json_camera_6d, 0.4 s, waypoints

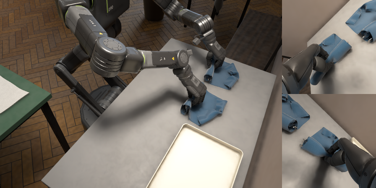R 235 24 971, -2 66 75, 87 38 -31, 2, tips 16 35 125, 22 51 126, 5 51 125, -13 48 121, -27 49 109. L 361 -136 1110, -2 65 76, -81 -45 37, 0, tips 18 -37 123, 20 -54 126, 3 -50 125, -12 -47 121, -27 -49 110. Base. Camera 767, 1 -66 -75
{"right": {"position": [0.235, 0.024, 0.971], "rotation": [0.488, -0.651, 0.582, 0.873, 0.375, -0.312], "gripper": 0.002, "thumb": [0.016, 0.035, 0.125], "index": [0.022, 0.051, 0.126], "middle": [0.005, 0.051, 0.125], "ring": [-0.013, 0.048, 0.121], "little": [-0.027, 0.049, 0.109]}, "left": {"position": [0.361, -0.136, 1.110], "rotation": [-0.585, 0.608, -0.537, -0.811, -0.453, 0.370], "gripper": 0.000, "thumb": [0.018, -0.037, 0.123], "index": [0.020, -0.054, 0.126], "middle": [0.003, -0.050, 0.125], "ring": [-0.012, -0.047, 0.121], "little": [-0.027, -0.049, 0.110]}, "base": [0.000, 0.000, 0.000]}

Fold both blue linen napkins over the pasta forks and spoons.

{"right": {"position": [0.200, -0.034, 0.940], "rotation": [0.482, -0.654, 0.584, 0.876, 0.370, -0.309], "gripper": 0.000, "thumb": [0.019, 0.070, 0.108], "index": [0.019, 0.030, 0.116], "middle": [0.005, 0.043, 0.120], "ring": [-0.012, 0.044, 0.119], "little": [-0.027, 0.050, 0.109]}, "left": {"position": [0.327, -0.193, 1.078], "rotation": [-0.569, 0.615, -0.546, -0.822, -0.439, 0.362], "gripper": 0.000, "thumb": [0.020, -0.068, 0.108], "index": [0.019, -0.032, 0.116], "middle": [0.005, -0.041, 0.120], "ring": [-0.011, -0.044, 0.120], "little": [-0.027, -0.049, 0.109]}, "base": [0.000, -0.001, 0.000]}
